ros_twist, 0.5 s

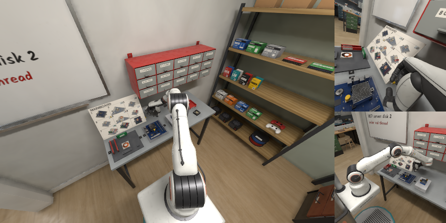R 734 -152 88, -7 29 -96, 73 67 15, 9, tips 24 45 154, 25 88 156, 9 62 106, -14 57 94, -30 56 85. Base. Camera 13 112 881, 61 -37 -70, -52 -85 0

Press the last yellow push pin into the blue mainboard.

twist: {linear: {x: 0.051, y: -0.015, z: -0.013}, angular: {x: 0.17, y: 0.15, z: -0.48}}
gripper: {position: 0.009}
thumb: {thumb_x: 0.000, thumb_y: 0.000, thumb_z: 0.000}
index: {index_x: 0.000, index_y: 0.000, index_z: 0.000}
middle: {middle_x: 0.000, middle_y: 0.000, middle_z: 0.000}
ring: {ring_x: 0.000, ring_y: 0.000, ring_z: 0.000}
little: {little_x: 0.000, little_y: 0.000, little_z: 0.000}
cmd_vel: {linear: {x: 0.000, y: 0.000}, angular: {z: 0.000}}
